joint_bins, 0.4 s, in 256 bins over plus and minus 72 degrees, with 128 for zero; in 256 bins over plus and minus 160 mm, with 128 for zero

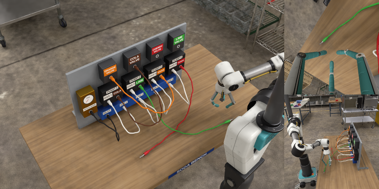R joints 47 76 -81 135 51 -85 60, 363 -382 107, 2 -23 -97, 100 6 1, 40, tips 0 -26 200, 23 14 199, -23 13 199. Torso joints 469. Base. Camera -272 755 1492, 51 -45 -73, -67 -74 -1

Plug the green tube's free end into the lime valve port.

116 136 124 125 124 156 140 59 128 128 128 128 128 128 128 128 128 128 128 128 128
